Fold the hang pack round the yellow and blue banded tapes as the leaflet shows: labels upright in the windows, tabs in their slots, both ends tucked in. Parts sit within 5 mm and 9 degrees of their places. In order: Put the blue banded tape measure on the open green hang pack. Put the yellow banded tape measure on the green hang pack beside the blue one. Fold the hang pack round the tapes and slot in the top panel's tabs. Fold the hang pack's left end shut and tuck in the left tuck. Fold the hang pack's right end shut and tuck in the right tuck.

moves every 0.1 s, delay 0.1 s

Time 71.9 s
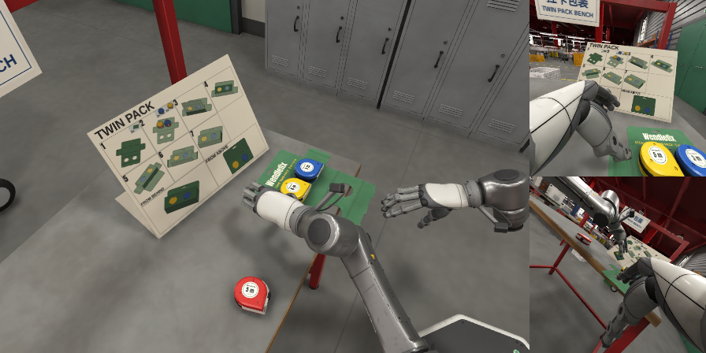C549 R589693379449586504414449507104t509489633i525610636m507613636r489613631e713666416 L504672385497569573595524481082t511498634i525400636m506399636r488400631e571653265

R495535503500500508500e515519456 L503526513
R492531504501500506500e507519456 L503524510
R487522507501500504500e497515466 L503519507
R484506508e487507491 L502516504
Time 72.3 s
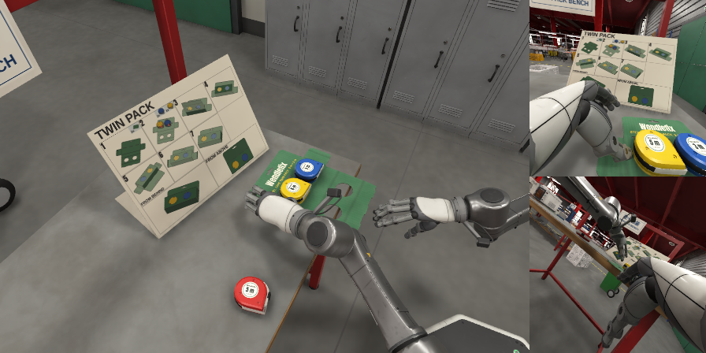C549 R585707381440580505420440506104t509490633i525610635m507613636r489613631e718673400 L505683390498569572595524481082t511498634i525400636m506399636r488400631e576657272

R484491508499500501500e483498517 L503515503
R488478507 L502509501
R492470505
R492466504500500498500 L501504500500499501500t499506500
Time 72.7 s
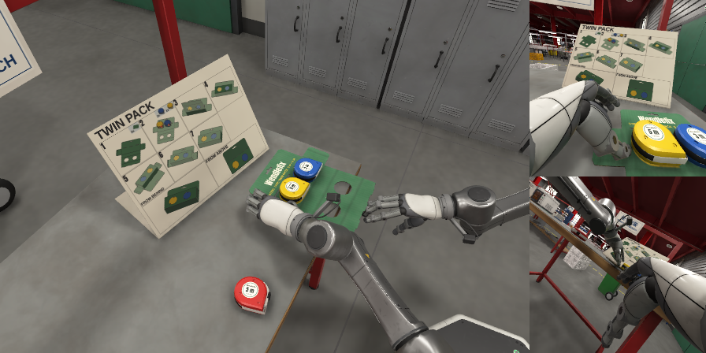C549 R579704385438579505422438506104t509490633i525610635m507612636r489611632e713673403 L506688391498569573595523481077t511494634i525400636m506399636r488400631e578658276

R490463504500500497500r500503499 L500504500
R488463505500501495500m499501499e470480543 Lt499508500
R486463507500502494500r500503499e466480539 Lt499509499
R483464508500503494500e464482530 Lt499510499
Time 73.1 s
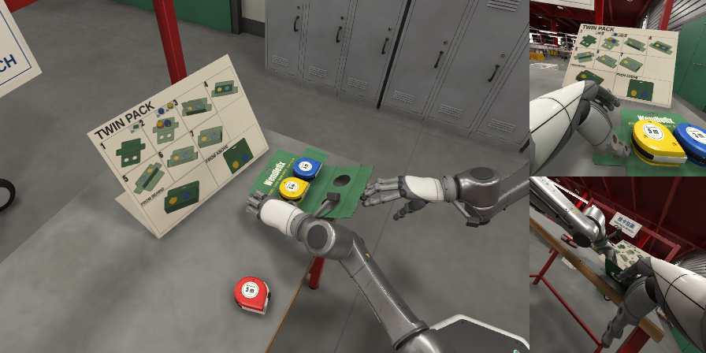C549 R575689387441581505420441508104t509490633i525611635m507613636r489612632e704666418 L506688391498569573595523481077t511494635i525400636m506399636r488400631e578658276

R481466509500505495500e462485522
R478469510500505496500 Lt498510499
R474472512500505497500m501499500 Lt498511498
R472476513500506497500 Lt498512498
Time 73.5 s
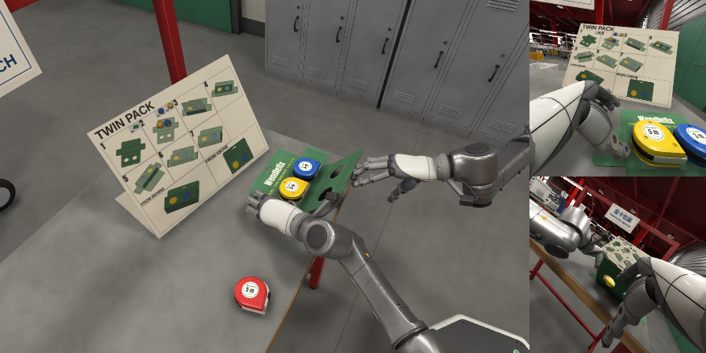C549 R567675391447585508416447513104t509490633i525611635m506613635r489613631e689660429 L506688392498569573595523481078t511494634i525400636m506399636r488400631e578658276

R471479514500506497500r499502500 Lt498512498
R470484515500506497500e463490504 Lt498513498
R470489515500506497500e465489502
R471493514499505496500e467490500 Lt498514498
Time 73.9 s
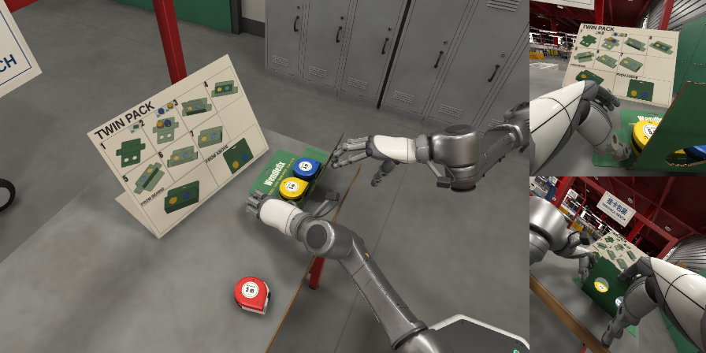C549 R554667398453587511415451521104t509490633i525611635m507613635r489614631e673656431 L506688392498569573595523481079t511495634i525400636m506399636r488400631e578658276

R473497513498504495500e470490500
R475501512498505493500e470490499 Lt498514498
R475504512498505492500r500500499e470489497
R475507512497505491500 Lt498515497
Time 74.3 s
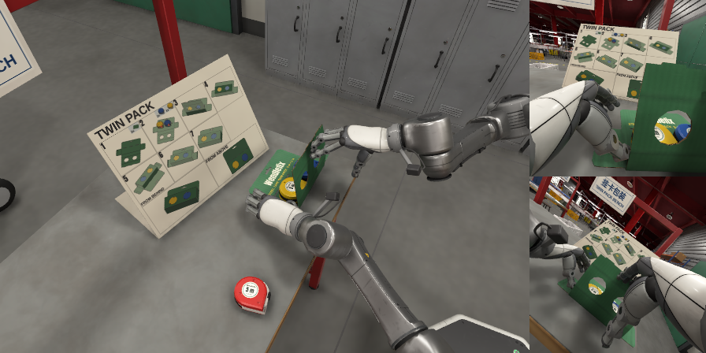C549 R542666404461591512413459528104t509490633i525611635m507612635r488615631e660652431 L506688392498569573595523481080t511496634i525400636m506399636r488400631e578658276

R476511511496505489500
R478517510496506487500
R479521510495506486500r500499501 Lt498513497
R482522507495506488500m499501501 Lt498512497
